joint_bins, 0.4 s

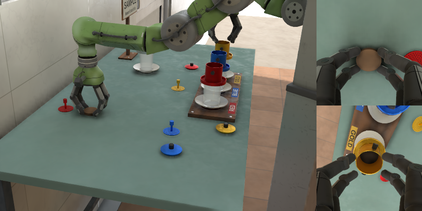R joints -2 -34 64 85 113 156 60, 396 -188 172, 0 0 -100, 56 83 0, 46, tips 18 -31 147, 18 31 146, -18 30 146, -18 -30 146. L joints 24 -1 38 53 145 108 -24, 474 369 15, 0 0 -100, 83 56 0, 29, tips 19 22 146, 18 -23 146, -18 -24 146, -18 22 146. Torso joints 805. Base. Camera -510 994 557, 66 -62 -42, -68 -74 2

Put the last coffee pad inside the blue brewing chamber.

134 137 144 101 131 124 126 76 128 133 127 128 123 127 128 123 127 128 133 127 117 101 142 161 113 157 124 29 128 128 128 128 128 128 128 128 128 128 128 128 131 128 128 128
